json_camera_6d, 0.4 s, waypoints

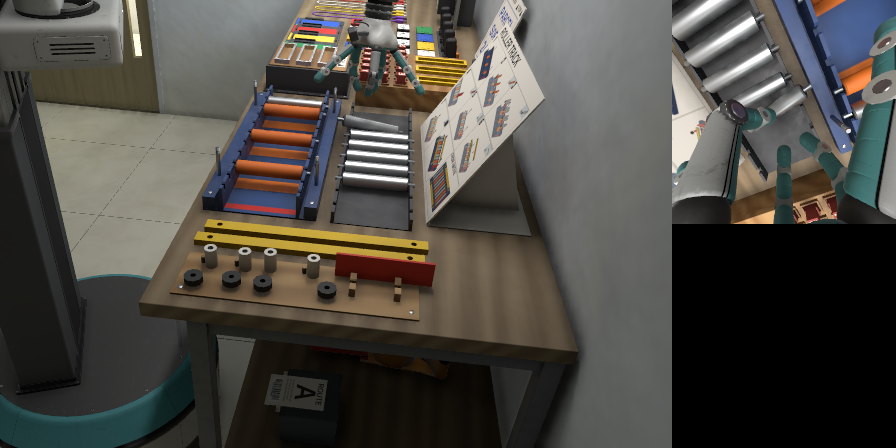R 69 -304 1357, -13 91 39, -8 -40 91, 40, tips 0 -28 146, 113 -36 129, 16 22 147, -16 22 146, -112 -36 129. Base. Camera 1425, 6 -82 -56
{"arm": {"position": [0.069, -0.304, 1.357], "rotation": [-0.988, -0.093, -0.125, -0.078, -0.398, 0.914], "gripper": 0.040, "thumb": [0.000, -0.028, 0.146], "index": [0.113, -0.036, 0.129], "middle": [0.016, 0.022, 0.147], "ring": [-0.016, 0.022, 0.146], "little": [-0.112, -0.036, 0.129]}, "base": [0.000, 0.000, 0.000]}

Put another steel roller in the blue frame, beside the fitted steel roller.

{"arm": {"position": [0.085, -0.260, 1.370], "rotation": [-0.983, -0.086, -0.161, -0.116, -0.386, 0.915], "gripper": 0.040, "thumb": [0.000, -0.028, 0.146], "index": [0.113, -0.036, 0.129], "middle": [0.016, 0.023, 0.147], "ring": [-0.016, 0.022, 0.147], "little": [-0.112, -0.036, 0.129]}, "base": [0.001, 0.001, 0.000]}
